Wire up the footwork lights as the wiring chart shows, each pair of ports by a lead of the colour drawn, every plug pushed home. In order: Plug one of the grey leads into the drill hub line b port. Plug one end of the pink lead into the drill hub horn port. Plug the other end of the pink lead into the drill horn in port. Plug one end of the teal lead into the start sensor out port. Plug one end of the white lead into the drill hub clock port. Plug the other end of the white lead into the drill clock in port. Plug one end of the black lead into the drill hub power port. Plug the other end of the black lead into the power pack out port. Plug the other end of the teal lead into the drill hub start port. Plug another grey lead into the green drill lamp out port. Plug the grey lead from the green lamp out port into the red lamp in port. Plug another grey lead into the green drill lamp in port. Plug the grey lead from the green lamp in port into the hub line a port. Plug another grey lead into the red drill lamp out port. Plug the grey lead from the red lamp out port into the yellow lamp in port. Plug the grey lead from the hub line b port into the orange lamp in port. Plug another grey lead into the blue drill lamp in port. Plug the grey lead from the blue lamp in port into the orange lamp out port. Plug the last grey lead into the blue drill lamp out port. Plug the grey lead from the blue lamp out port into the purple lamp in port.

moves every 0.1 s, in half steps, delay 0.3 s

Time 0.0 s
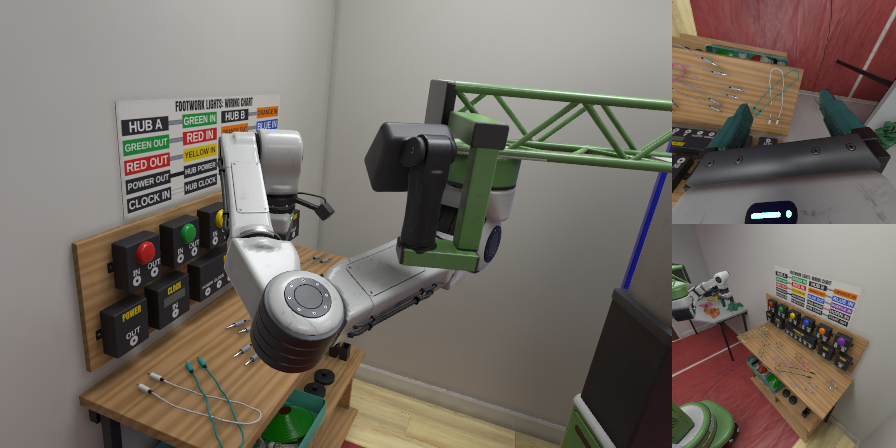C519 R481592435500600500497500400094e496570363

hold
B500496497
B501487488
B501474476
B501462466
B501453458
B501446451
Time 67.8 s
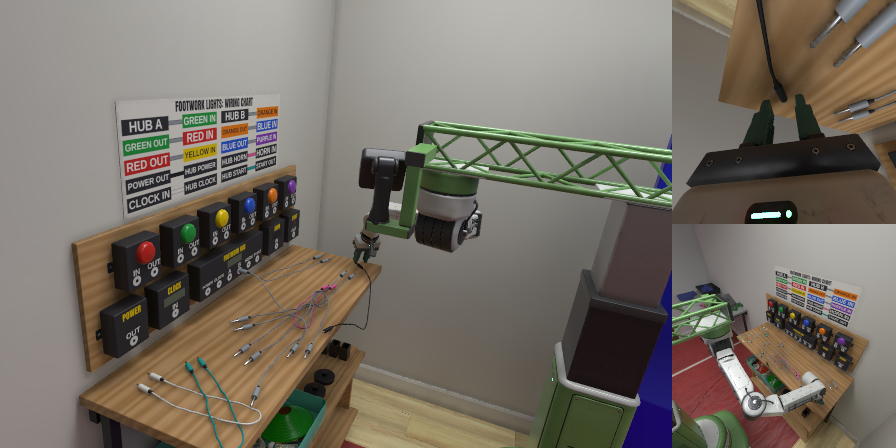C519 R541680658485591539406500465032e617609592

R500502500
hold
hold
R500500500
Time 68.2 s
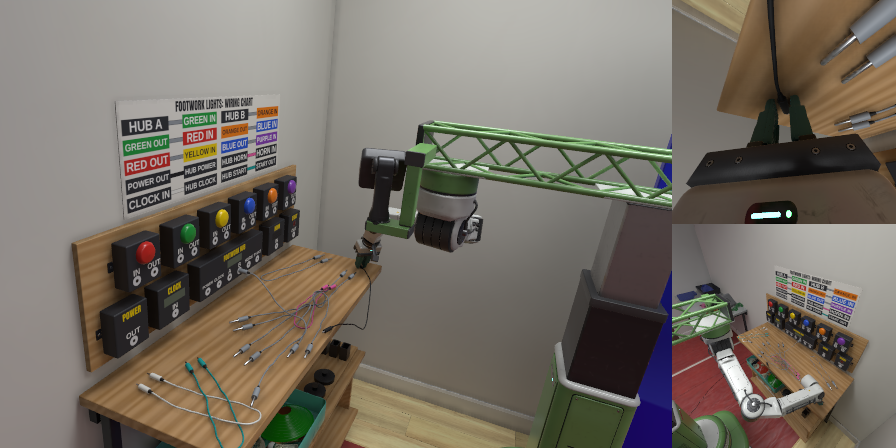C519 R541684658484591539408500462016e618612591

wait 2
R500486500
R497468501
R491442505
R480424508500502500500
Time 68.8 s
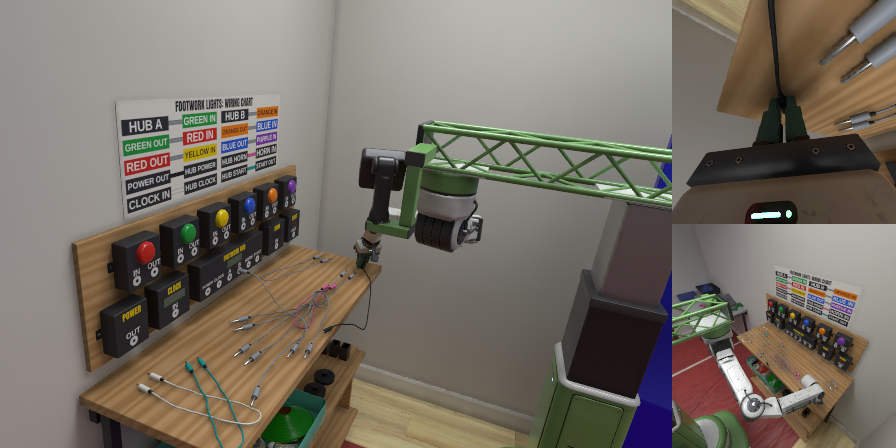C519 R541684658484591539408500462011e618612591

R466408515500504500500
R457398515502504501500e470448525
R456386508504500502500e477444520
R461376494504496502500e487438514
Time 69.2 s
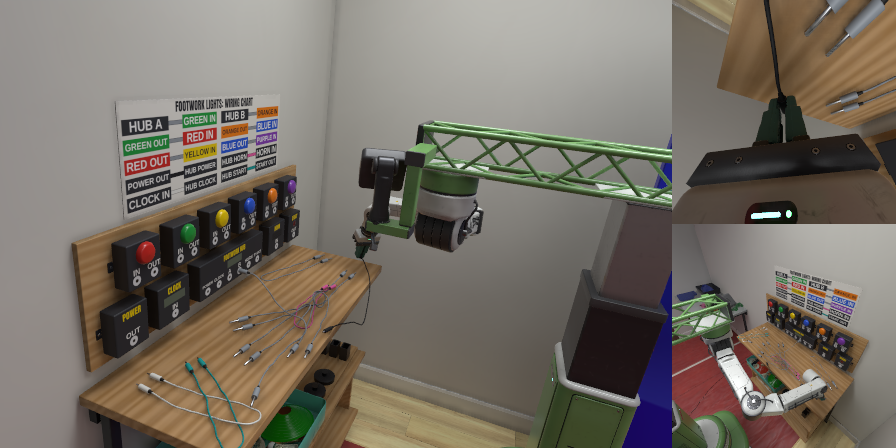C519 R539671659484591539407500463011e618606593

R466368483505490503500e494432508
R469364476507488503500e503432504
R473362469509486504500e503432499
R471364464509484504500
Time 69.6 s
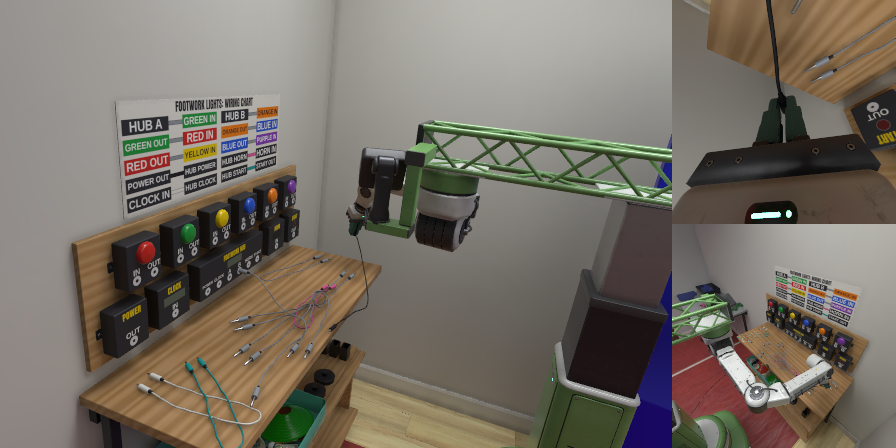C519 R530647660483589541408500462011e613594597

R470370452509480504500
R467372440510476507500
R465378430510474507500
R465380425512472508500
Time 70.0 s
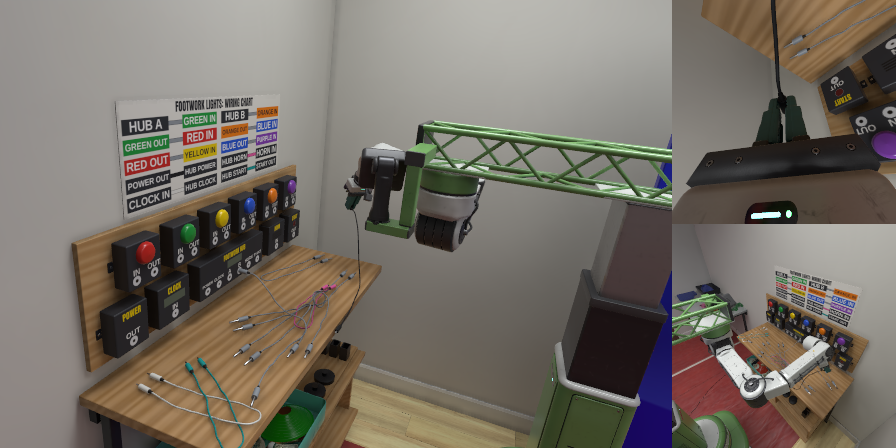C519 R525622654477587544412500453011e614580597

R464382423511470510500
R466386419511468510500
R466396415510468511500e501478494
R466404410510468511500
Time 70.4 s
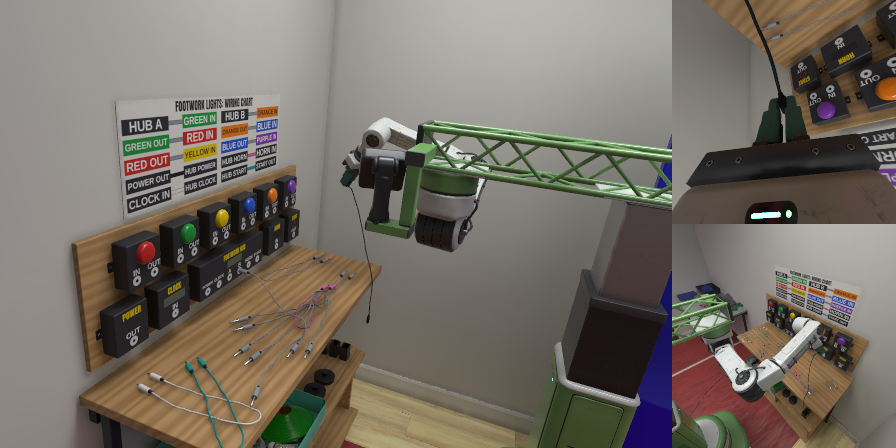C519 R517593638462581545423500436011e616568594

R467416408507466512500
R468424405507464512500
R470428401506462514500
R471428399506462514500
